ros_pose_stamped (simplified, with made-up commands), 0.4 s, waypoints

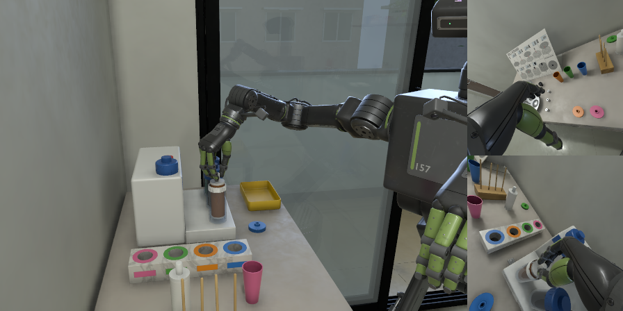R 378 -466 182, -1 0 -100, 100 0 -1, 6, tips 15 36 124, 24 56 126, 6 57 125, -10 40 62, -21 39 56. L 450 157 276, 0 0 -100, -100 0 0, 96, tips 15 12 123, 21 -106 124, 4 -106 125, -13 -107 122, -28 -104 102. Base. Camera 925 315 553, -58 -75 -32, -79 61 0
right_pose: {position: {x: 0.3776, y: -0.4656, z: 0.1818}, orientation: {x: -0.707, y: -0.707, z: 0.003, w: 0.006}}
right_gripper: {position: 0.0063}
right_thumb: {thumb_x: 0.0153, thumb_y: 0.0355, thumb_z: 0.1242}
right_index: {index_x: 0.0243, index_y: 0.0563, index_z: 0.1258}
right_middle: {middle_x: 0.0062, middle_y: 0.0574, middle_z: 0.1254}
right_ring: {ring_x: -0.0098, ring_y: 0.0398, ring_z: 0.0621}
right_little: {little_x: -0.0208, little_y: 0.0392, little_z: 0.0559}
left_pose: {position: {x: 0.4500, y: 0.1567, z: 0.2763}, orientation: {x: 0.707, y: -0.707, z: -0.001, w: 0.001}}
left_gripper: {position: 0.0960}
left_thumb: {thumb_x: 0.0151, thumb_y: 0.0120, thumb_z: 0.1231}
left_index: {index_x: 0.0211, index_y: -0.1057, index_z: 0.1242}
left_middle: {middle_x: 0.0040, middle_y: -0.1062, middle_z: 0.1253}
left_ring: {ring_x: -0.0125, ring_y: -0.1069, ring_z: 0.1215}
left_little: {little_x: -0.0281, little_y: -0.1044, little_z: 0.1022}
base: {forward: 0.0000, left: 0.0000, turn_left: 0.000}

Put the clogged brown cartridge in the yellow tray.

right_pose: {position: {x: 0.3789, y: -0.4660, z: 0.2591}, orientation: {x: -0.707, y: -0.707, z: 0.003, w: 0.006}}
right_gripper: {position: 0.0000}
right_thumb: {thumb_x: 0.0159, thumb_y: 0.0429, thumb_z: 0.1219}
right_index: {index_x: 0.0233, index_y: 0.0521, index_z: 0.1246}
right_middle: {middle_x: 0.0061, middle_y: 0.0539, middle_z: 0.1240}
right_ring: {ring_x: -0.0097, ring_y: 0.0408, ring_z: 0.0586}
right_little: {little_x: -0.0212, little_y: 0.0402, little_z: 0.0526}
left_pose: {position: {x: 0.4500, y: 0.1568, z: 0.2763}, orientation: {x: 0.707, y: -0.707, z: 0.000, w: 0.001}}
